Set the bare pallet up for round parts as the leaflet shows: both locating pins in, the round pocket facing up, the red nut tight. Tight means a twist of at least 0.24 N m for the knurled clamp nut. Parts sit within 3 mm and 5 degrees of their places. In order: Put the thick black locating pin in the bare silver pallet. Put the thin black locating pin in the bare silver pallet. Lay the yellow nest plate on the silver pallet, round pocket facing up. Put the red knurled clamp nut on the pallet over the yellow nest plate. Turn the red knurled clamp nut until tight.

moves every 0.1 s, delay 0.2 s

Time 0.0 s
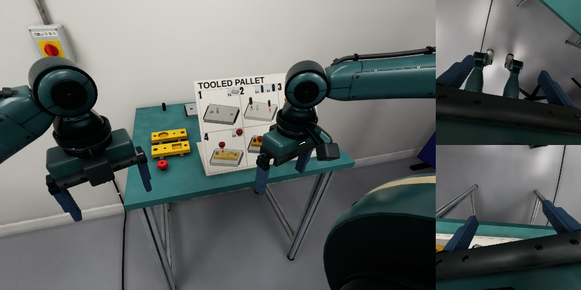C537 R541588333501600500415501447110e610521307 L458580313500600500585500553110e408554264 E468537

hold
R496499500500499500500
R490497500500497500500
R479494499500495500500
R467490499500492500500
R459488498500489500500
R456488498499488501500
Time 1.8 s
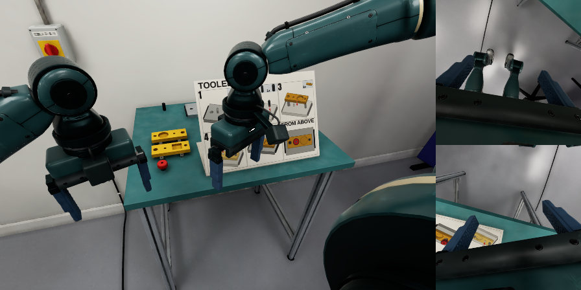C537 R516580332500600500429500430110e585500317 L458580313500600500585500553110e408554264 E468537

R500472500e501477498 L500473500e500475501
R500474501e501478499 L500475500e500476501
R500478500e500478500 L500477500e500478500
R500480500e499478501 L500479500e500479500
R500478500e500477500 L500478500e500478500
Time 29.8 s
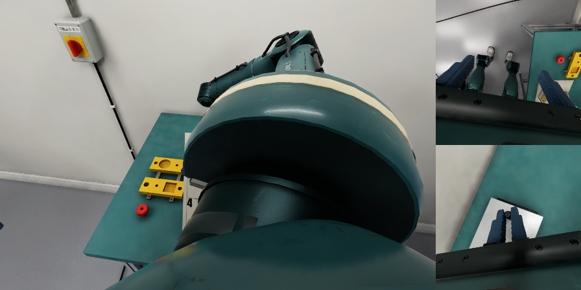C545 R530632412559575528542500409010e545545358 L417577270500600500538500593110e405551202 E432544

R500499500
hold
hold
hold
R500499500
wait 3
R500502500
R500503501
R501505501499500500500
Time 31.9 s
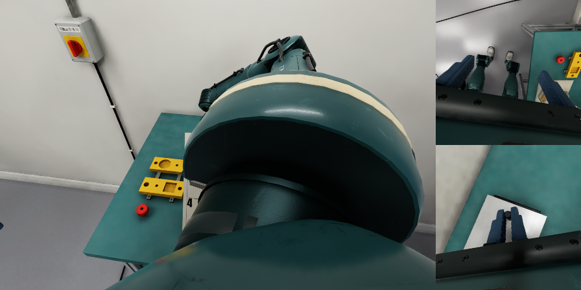C545 R530638412559576527542499409010e542548358 L417577270500600500538500593110e405551202 E432544

hold
hold
R500501500500500500515
R500501500500500500513
hold
hold
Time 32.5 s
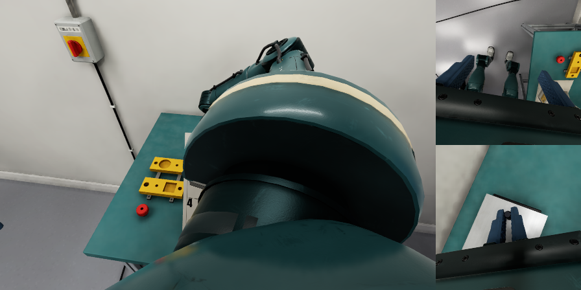C545 R530639412559576527542500409014e541549359 L417577270500600500538500593110e405551202 E432544

R500499500
R500494500
R500488500
R498480498500501501500
R493475495499502502540
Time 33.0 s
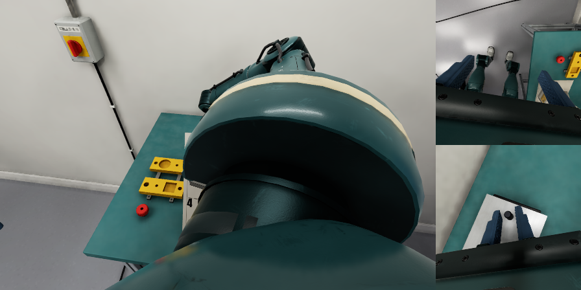C545 R530638412559576527542500409023e542549358 L417577270500600500538500593110e405551202 E432544

R484478488498504505540
R474486480496506507540
R465495473496509510540
R459500470496511512536
R456502468496511513500
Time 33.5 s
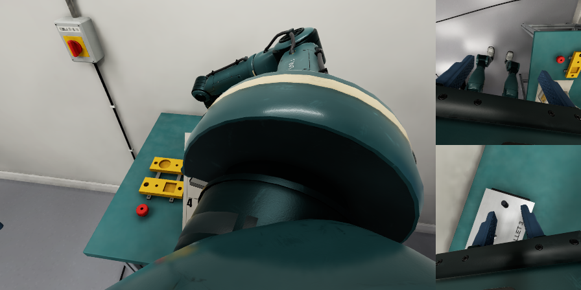C545 R522628406555581521536500407047e546544358 L417577270500600500538500593110e405551202 E432544

R456502468496511513500
R456501468496512513500
R456501468497512514500
R456501469498511514500
R457502469499511514500e493500503
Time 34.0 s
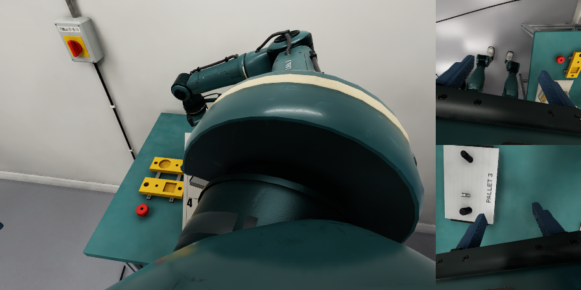C545 R499629389537593506516500401078e543545359 L417577270500600500538500593110e405551202 E432544

R456501469499511514500
R456500470499511514500
R459501472500511513500
R463501474500510511500
R472500480500507509500
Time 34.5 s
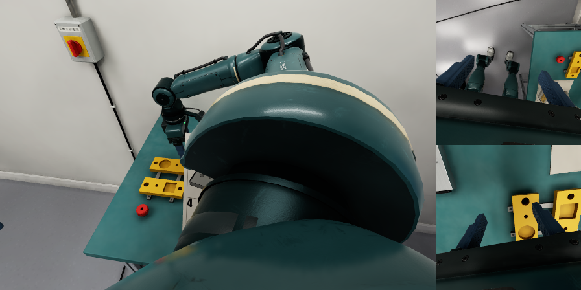C545 R477630374513599500496501400078e539546359 L417577270500600500538500593110e405551202 E432544

R482500488500504506500
R491500495500502503500
hold
hold
hold
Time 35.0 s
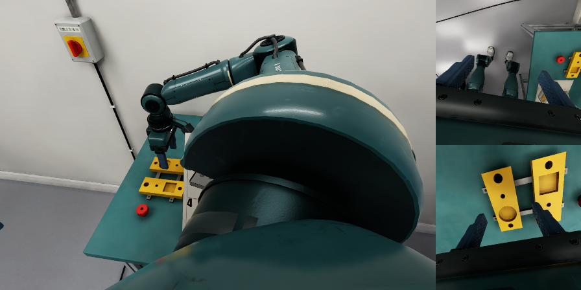C545 R466630366502600500486500401078e536548360 L417577270500600500538500593110e405551202 E432544

hold
hold
R501501500
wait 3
R500505501
R499512503501500500500
R499519504
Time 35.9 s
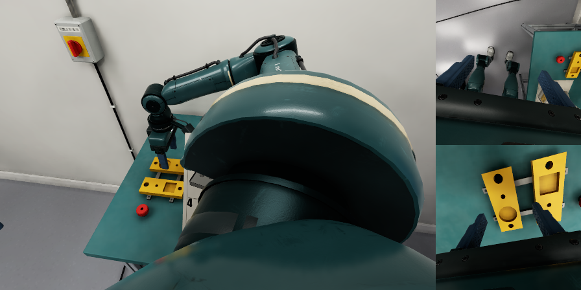C545 R466630366501600500486500401078e536548360 L417577270500600500538500593110e405551202 E432544

R498523503500501500500
R499522502
R499518501
R500512500
R500508500
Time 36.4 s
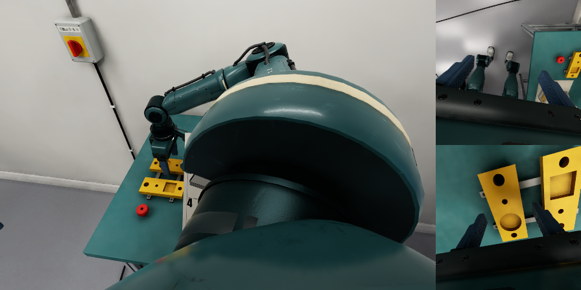C545 R466640368502600500486501401078e533551360 L417577270500600500538500593110e405551202 E432544

R500504500
hold
R500500500
hold
R500500500500500500460
R500500500500500500460
R500500500500500500460
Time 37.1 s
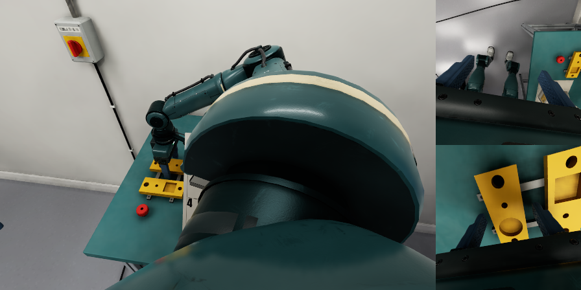C545 R466643368502600501486501401078e531553360 L417577270500600500538500593110e405551202 E432544

R500500500500500500460
R500500500500500500460
R500500500500500500490
R500498500500500500490
R500489500500500500490
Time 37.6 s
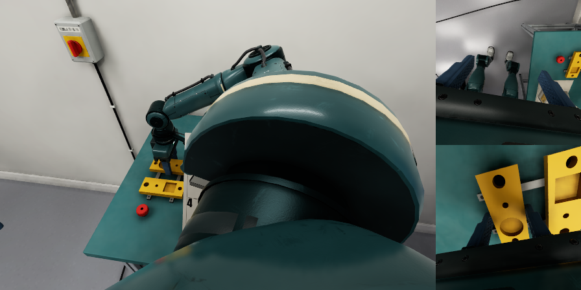C545 R466643368502600501486501401054e531553360 L417577270500600500538500593110e405551202 E432544

R499479500
R500473500
R500474500
R500483500
hold
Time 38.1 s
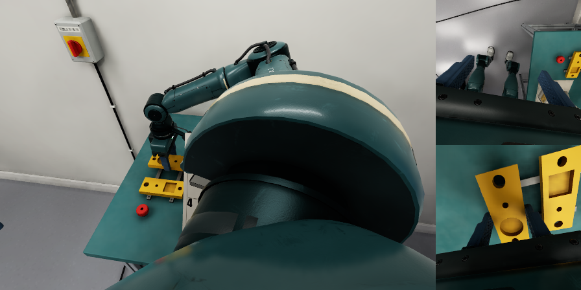C545 R465636368502600501486501401054e534550360 L417577270500600500538500593110e405551202 E432544

hold
hold
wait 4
R501497501500505500500
R503495503500511500500
R508494508500520500500
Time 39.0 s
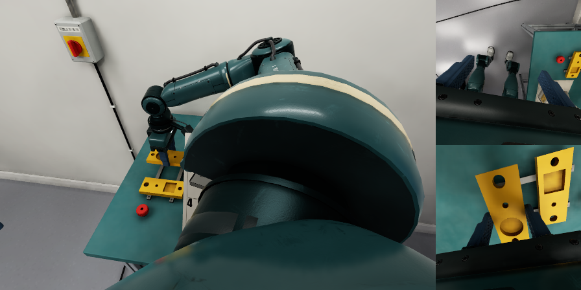C545 R465632368502600501486501401054e535549360 L417577270500600500538500593110e405551202 E432544

R513494512500529500500
R518496516499535500500
R520498518499537500500
R520499519500537501500
R520500519500537501500
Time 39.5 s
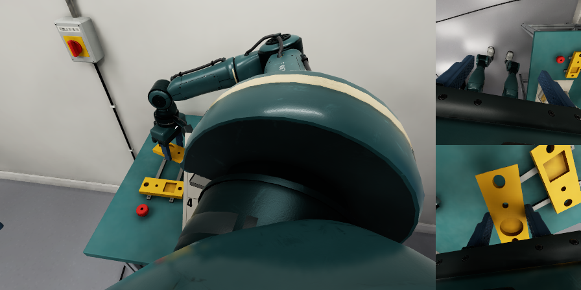C545 R471630372502600500448501415054e539547359 L417577270500600500538500593110e405551202 E432544

R521500520500538500500
R521500520500538500500
R521500520500538500500
R521501519500538500500
R521500520500538500500
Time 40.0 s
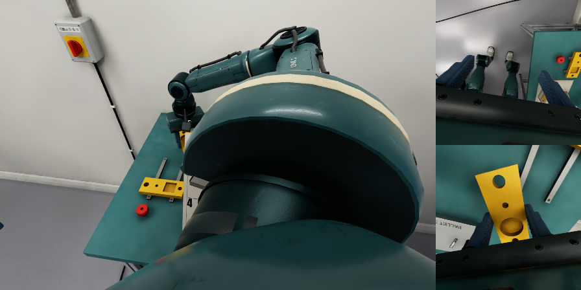C545 R481630382500600500406500467054e546543358 L417577270500600500538500593110e405551202 E432544

R521500519500538501500
R522500520500538500500
R522500520500538500500
R521500520500538500500
R521500520501537500500
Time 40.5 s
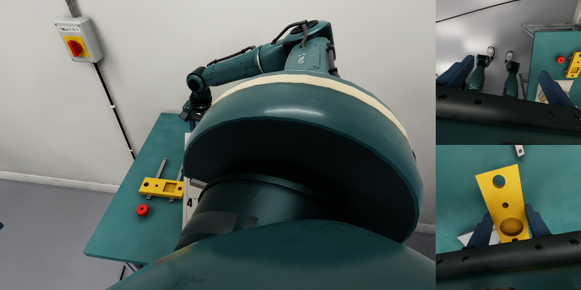C545 R493630392500600500406500535054e550540356 L417577270500600500538500593110e405551202 E432544

R521500519500537500500
R522501519500538500500
R522501520500538500500
R521500520500537500500
R520500519500536499500
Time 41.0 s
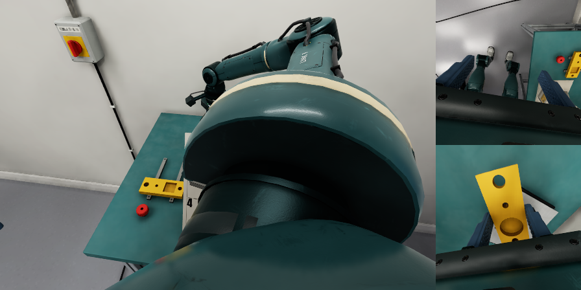C545 R504631403500600501450499587054e551539356 L417577270500600500538500593110e405551202 E432544

R519500517500533499500
R514500512500525500500
R509500508500516500500
hold
R501500501500502500500
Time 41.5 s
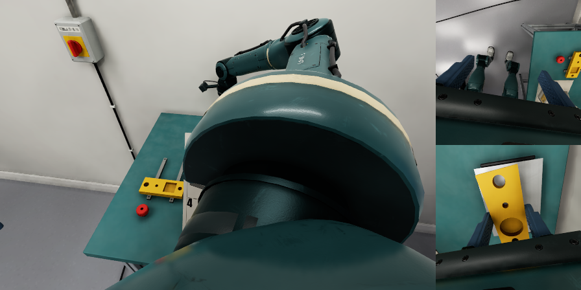C545 R514631411501600500508499600054e551540356 L417577270500600500538500593110e405551202 E432544

R500499500
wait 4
R499499500
hold
hold
R500499500
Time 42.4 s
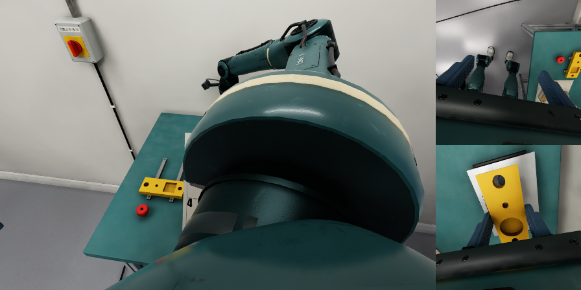C545 R515631412502600501514499599054e550540356 L417577270500600500538500593110e405551202 E432544

hold
R501500500
R501502500
R502504501
R502505501501500499500
R503506501
R502506500
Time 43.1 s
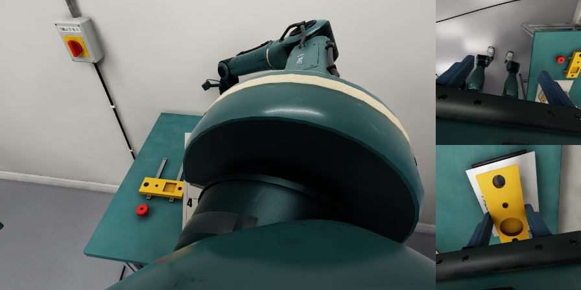C545 R515632413502600501514499599054e550540356 L417577270500600500538500593110e405551202 E432544

R501506500
R500507500
R500509500
R499511500
R500511500
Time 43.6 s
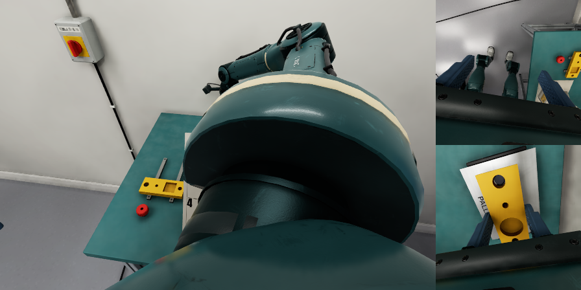C545 R516636413502600501514498599054e549542357 L417577270500600500538500593110e405551202 E432544

R500510500
R500509500
R500506500
R500503500
R500501500
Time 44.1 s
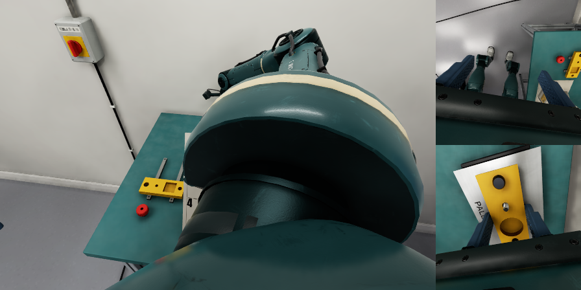C545 R516641413502600501514498599054e547544357 L417577270500600500538500593110e405551202 E432544

hold
hold
R500501500500500499514
R500501500500500499512
R500500500500500500500
hold
